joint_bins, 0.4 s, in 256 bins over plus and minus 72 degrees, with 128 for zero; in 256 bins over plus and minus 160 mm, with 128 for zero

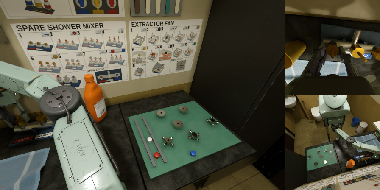R joints -15 108 -93 46 -76 100 -129, 746 417 94, 0 0 -100, 19 -98 0, 36. Torso joints 601. Base. Head -13 34. Camera 241 -21 489, 80 -19 -56, -23 -97 0

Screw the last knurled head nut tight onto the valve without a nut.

128 129 125 128 131 127 206 55 128 128 128 128 128 128
